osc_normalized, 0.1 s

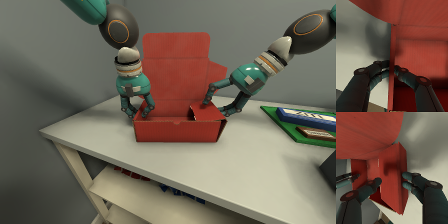R 532 -150 913, 27 54 -80, -1 -82 -57, 44, tips 0 -31 146, 12 30 147, -12 31 146. L 532 94 883, 28 0 -96, -2 -100 0, 3, tips 0 10 144, 12 -10 146, -12 -10 146. Base. Head 0 28. Camera 199 0 1067, 88 0 -47, 0 -100 0

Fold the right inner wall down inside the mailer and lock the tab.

[0.000, 0.022, -0.001, -0.083, 0.000, 0.000, 0.31, 0.000, 0.000, 0.000, 0.000, 0.000, 0.000, 0.000, 0.000, 0.000, 0.000, 0.000, 0.000, 0.000, 0.000, 0.000, 1.00, 0.000, 0.000, 0.000, 0.000, 0.000, 0.000, 0.000, 0.000, 0.000, 0.000, 0.000, 0.000, 0.000, 0.000]
